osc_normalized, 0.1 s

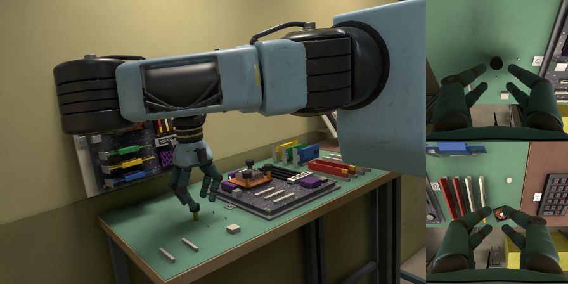R 385 -325 126, 0 0 -100, 0 -100 0, 16, tips 19 -16 131, 19 16 131, -19 16 131, -19 -17 131. L 413 229 61, 0 0 -100, 1 -100 0, 34, tips 19 25 131, 19 -25 131, -19 -25 131, -19 25 131. Base. Camera -227 592 350, 82 -54 -22, -57 -82 -11

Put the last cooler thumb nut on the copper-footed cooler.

[0.000, 0.000, 0.000, 0.000, 0.000, 0.000, 0.71, 0.000, 0.000, 0.000, 0.000, 0.000, 0.000, 0.000, 0.000, 0.000, 0.000, 0.000, 0.000, 0.003, 0.000, -0.026, 0.000, 0.000, 0.000, 0.37, 0.000, 0.000, 0.000, 0.000, 0.000, 0.000, 0.000, 0.000, 0.000, 0.000, 0.000, 0.000, 0.000, 0.000, 0.000]
